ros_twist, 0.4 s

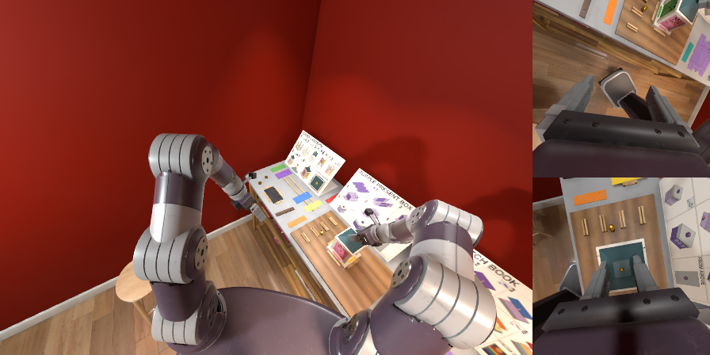R 478 -319 206, 37 29 -88, 64 -77 1, 42. L 430 134 345, 5 -41 -91, -63 -72 29, 94. Base. Camera 24 13 966, 70 13 -71, 18 -98 0

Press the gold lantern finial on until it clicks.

right_twist: {linear: {x: 0.025, y: 0.027, z: 0.071}, angular: {x: -0.06, y: 0.05, z: -0.50}}
right_gripper: {position: 0.042}
left_twist: {linear: {x: 0.000, y: 0.000, z: 0.000}, angular: {x: 0.00, y: 0.00, z: 0.00}}
left_gripper: {position: 0.094}
cmd_vel: {linear: {x: 0.000, y: 0.000}, angular: {z: 0.000}}
